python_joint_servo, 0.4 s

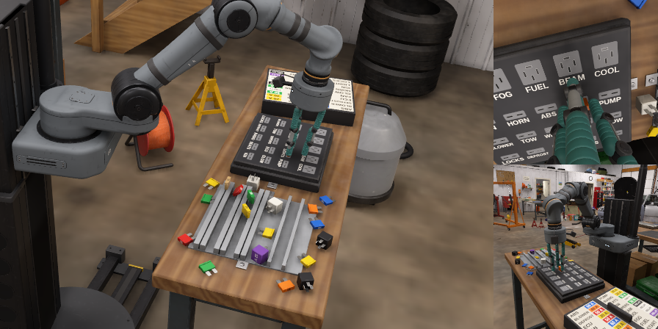R joints 2 -21 39 77 -20 80 -26, 603 139 60, -8 2 -100, 35 -93 -5, 34. Torso joints 732. Base. Camera 499 -1274 927, -1 83 -55, 99 8 11
arm.servo_j([0.035, -0.359, 0.683, 1.344, -0.349, 1.401, -0.457])
arm.gripper.move(0.034)
torso.move(0.732)
base.move(0.000, 0.000, 0.000)

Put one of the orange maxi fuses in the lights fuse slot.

arm.servo_j([0.037, -0.363, 0.675, 1.354, -0.348, 1.397, -0.463])
arm.gripper.move(0.045)
